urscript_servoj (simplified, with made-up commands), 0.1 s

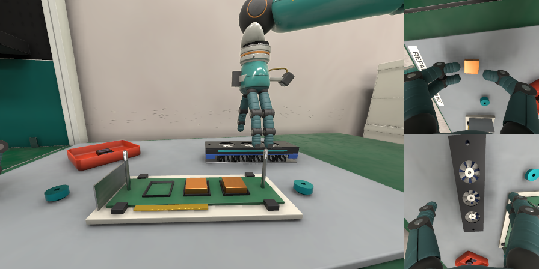R joints 116 59 -77 100 -82 88 67, 518 -120 77, 1 0 -100, -100 1 -1, 126, tips 0 -75 145, 12 74 146, -12 74 147. L joints 88 103 -63 142 -84 78 61, 337 297 34, -1 0 -100, 100 -1 -1, 36, tips 0 27 130, 12 -26 131, -12 -26 131. Torso joints 383. Base. Camera 188 -2 140, 98 -2 -20, -2 -100 0
right: servoj([2.0229, 1.0222, -1.3518, 1.7381, -1.4278, 1.5404, 1.1703])
right: rq_move(0)
right: set_thumb([0.000, -0.075, 0.145])
right: set_index([0.012, 0.074, 0.146])
right: set_middle([-0.012, 0.074, 0.147])
left: servoj([1.5441, 1.8058, -1.1065, 2.4736, -1.4635, 1.3575, 1.0705])
left: rq_move(181)
left: set_thumb([0.000, 0.027, 0.130])
left: set_index([0.012, -0.026, 0.131])
left: set_middle([-0.012, -0.026, 0.131])
set_torso([0.383])
set_base([0.000, 0.000, 0.0000])

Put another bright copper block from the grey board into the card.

right: set_index([0.012, 0.074, 0.147])
right: set_middle([-0.012, 0.073, 0.147])
left: servoj([1.5279, 1.7995, -1.1148, 2.4752, -1.4861, 1.3448, 1.0763])
